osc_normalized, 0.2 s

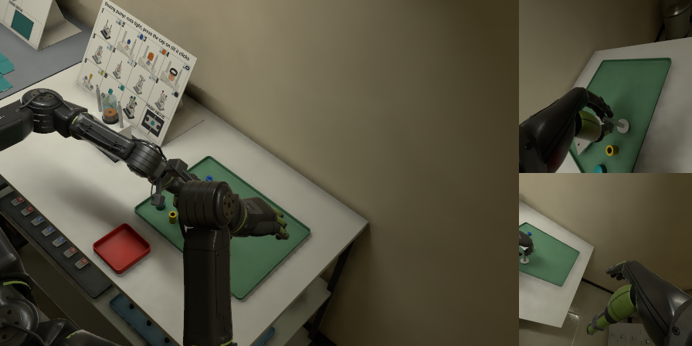R 418 -326 1227, 0 0 -100, 100 0 0, 96, tips 15 -12 123, 21 106 124, 4 106 125, -13 107 122, -28 104 102. L 531 -14 896, 0 0 -100, -89 46 0, 6, tips 15 -35 125, 24 -57 125, 7 -55 125, -10 -43 56, -22 -42 51. Base. Camera 9 -709 2017, 50 46 -74, 75 -65 11

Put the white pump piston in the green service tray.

[0.000, 0.000, 0.000, 0.000, 0.000, 0.000, -1.00, 0.000, 0.000, 0.000, 0.000, 0.000, 0.000, 0.000, 0.000, 0.000, 0.000, 0.000, 0.000, 0.000, 0.000, 0.000, -0.003, -0.001, 0.016, 0.000, 0.000, 0.000, 0.37, 0.000, 0.090, 0.001, -0.003, -0.097, 0.001, -0.001, -0.106, -0.001, 0.001, 0.008, 0.013, 0.004, 0.013, 0.019, 0.000, 0.000, 0.000]
